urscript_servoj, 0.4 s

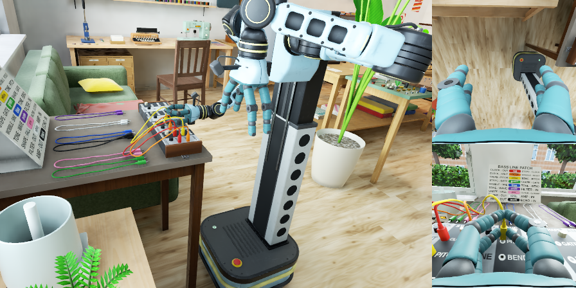R joints -43 8 -14 110 32 30 53, 377 -179 87, 100 0 2, 0 -100 6, 0, tips 19 -4 130, 19 5 130, -19 9 130, -19 -12 130. L joints 90 88 -78 122 -83 101 -55, 366 363 291, 0 0 -100, 0 -100 0, 112, tips 19 66 131, 19 -66 131, -19 -66 131, -19 66 131. Torso joints 758. Base. Camera 699 867 525, -42 -79 -46, -90 43 8
servoj([-0.7580, 0.1311, -0.2529, 1.9236, 0.5634, 0.5180, 0.9266]) # right
rq_move(255) # right
set_thumb([0.019, -0.004, 0.130]) # right
set_index([0.019, 0.005, 0.130]) # right
set_middle([-0.019, 0.009, 0.130]) # right
set_ring([-0.019, -0.012, 0.130]) # right
servoj([1.5731, 1.5394, -1.3532, 2.1378, -1.4507, 1.7566, -0.9604]) # left
rq_move(0) # left
set_thumb([0.019, 0.066, 0.131]) # left
set_index([0.019, -0.066, 0.131]) # left
set_middle([-0.019, -0.066, 0.131]) # left
set_ring([-0.019, 0.066, 0.131]) # left
set_torso([0.758])
set_base([0.000, 0.000, 0.0000])

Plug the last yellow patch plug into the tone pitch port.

servoj([-0.7278, 0.1405, -0.2615, 1.8607, 0.5615, 0.5507, 0.9473]) # right
set_thumb([0.019, 0.030, 0.101]) # right
set_index([0.019, -0.041, 0.079]) # right
set_middle([-0.019, -0.037, 0.083]) # right
set_ring([-0.019, 0.035, 0.084]) # right
servoj([1.5734, 1.5320, -1.3531, 2.1335, -1.4513, 1.7589, -0.9577]) # left
set_base([0.000, 0.000, -0.0001])
